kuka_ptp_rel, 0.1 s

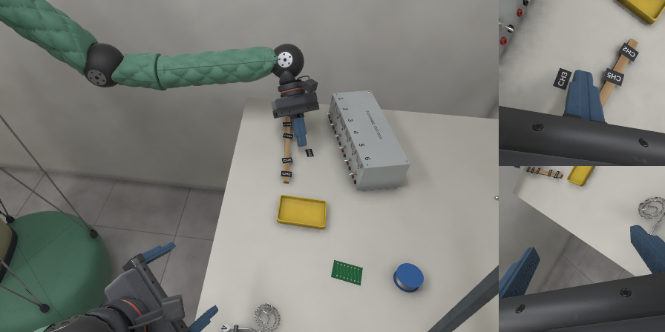R joints 6 45 5 104 -93 71 -19, 733 -461 165, 47 67 -58, 55 -73 -40, 110. L joints 42 -5 -8 58 41 -82 114, 990 -35 40, 16 -66 -73, -97 -24 0, 0. Torso joints 773. Camera 818 -723 726, 3 66 -75, 100 -5 0

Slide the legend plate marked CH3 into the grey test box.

L: PTP_REL {A1 0.65, A2 -0.07, A3 -0.01, A4 -1.24, A5 0.21, A6 0.13, A7 -0.72}
L: GRIP(33.0)
